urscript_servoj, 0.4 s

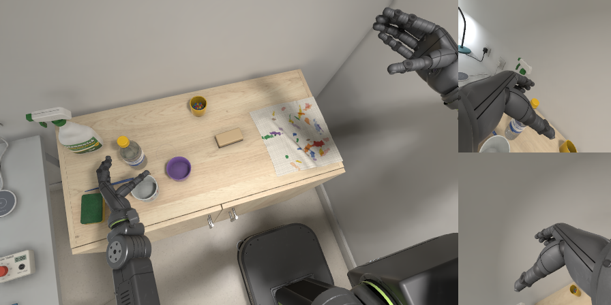R joints 126 33 -87 124 -140 63 -1, 459 67 663, 40 92 0, 92 -40 -3, 81, tips 13 -10 103, 18 89 104, 3 90 105, -11 90 102, -24 88 86. L joints 123 108 -137 100 -157 0 -46, 497 529 294, 78 -56 -30, -58 -81 -1, 81, tips 13 10 103, 18 -89 104, 3 -90 105, -11 -90 102, -24 -88 86. Torso joints 807. Camera 272 404 956, 28 -19 -94, -30 -95 10
servoj([2.2056, 0.5684, -1.5149, 2.1697, -2.4482, 1.1051, -0.0105]) # right
rq_move(0) # right
set_thumb([0.013, -0.010, 0.103]) # right
set_index([0.018, 0.089, 0.104]) # right
set_middle([0.003, 0.090, 0.105]) # right
set_ring([-0.011, 0.090, 0.102]) # right
set_little([-0.024, 0.088, 0.086]) # right
servoj([2.1392, 1.8843, -2.3842, 1.7507, -2.7405, 0.0083, -0.8093]) # left
rq_move(0) # left
set_thumb([0.013, 0.010, 0.103]) # left
set_index([0.018, -0.089, 0.104]) # left
set_middle([0.003, -0.090, 0.105]) # left
set_ring([-0.011, -0.090, 0.102]) # left
set_little([-0.024, -0.088, 0.086]) # left
set_torso([0.807])

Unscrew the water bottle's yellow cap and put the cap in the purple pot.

servoj([2.2045, 0.5686, -1.5158, 2.1704, -2.4505, 1.1047, -0.0093]) # right
servoj([2.1992, 1.8141, -2.5429, 1.6358, -2.3434, -0.1121, -1.1762]) # left
